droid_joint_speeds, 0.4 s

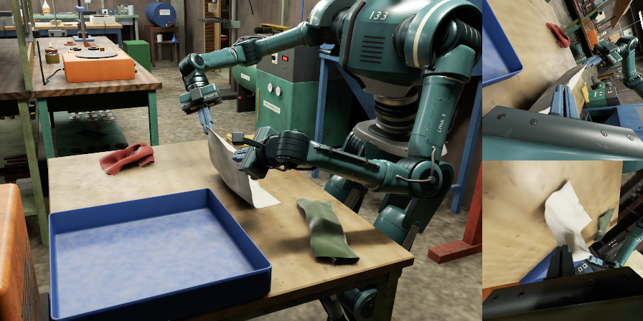R joints 58 50 -64 91 106 -67 150, 486 -157 142, -1 67 -74, -85 39 36, 2. L joints 20 16 -12 94 80 -78 -14, 486 59 139, 16 -91 -39, -61 -40 68, 2. Torso joints 434. Base. Camera 873 958 518, -37 -85 -37, -92 40 2

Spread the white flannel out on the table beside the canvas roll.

[0.05, -0.33, -0.02, -0.62, 0.01, -0.09, -0.08, 0.96, 0.27, -0.10, -0.08, -0.53, -0.09, 0.05, 0.03, 0.96, 0.000, 0.000, 0.000, 0.000]
